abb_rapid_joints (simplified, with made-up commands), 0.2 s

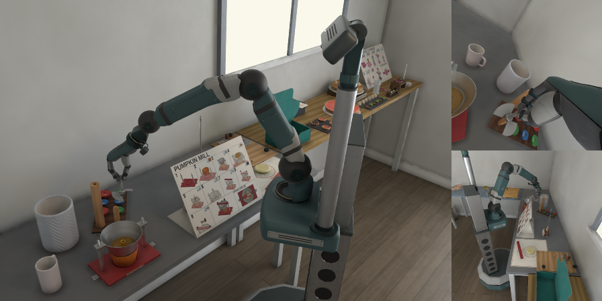R joints -14 23 96 25 0, 647 160 238, 0 0 -100, 97 24 0, 0, tips 16 38 124, 24 54 125, 7 51 125. Torso joints 569. Base. Camera 5 1279 1039, 20 -85 -48, -97 -24 2
MoveAbsJ [-13.9,22.7,95.7,24.6,-0.3], v10, fine, tool0;
g_MoveTo 0.0;
Set_thumb [16.0,38.2,124.0];
Set_index [23.6,54.0,125.1];
Set_middle [6.8,51.5,125.4];
Set_torso [569.0];
Set_base [0.0,0.0,0.0];

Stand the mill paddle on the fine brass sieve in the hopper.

MoveAbsJ [-19.3,22.4,96.0,24.5,0.0], v300, fine, tool0;
Set_thumb [16.6,45.0,122.0];
Set_index [22.9,51.2,124.0];
Set_middle [6.4,48.5,123.4];
